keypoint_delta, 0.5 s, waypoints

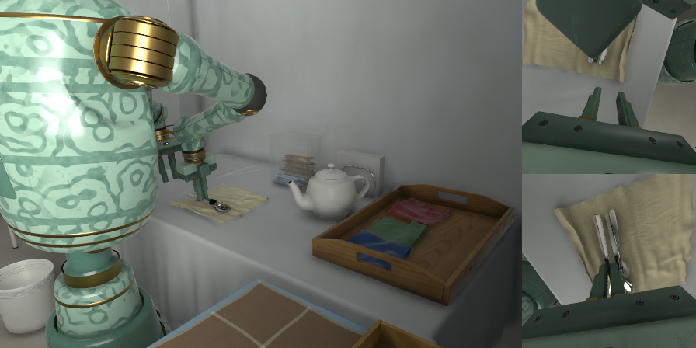R -200 453 1196, 7 99 12, 74 -13 66, 7. L -311 416 1278, 18 97 -16, -69 1 -73, 28. Base. Camera 495, -1 31 95, 100 5 0

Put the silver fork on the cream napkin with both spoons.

R525498521482499480474506476 L500500500
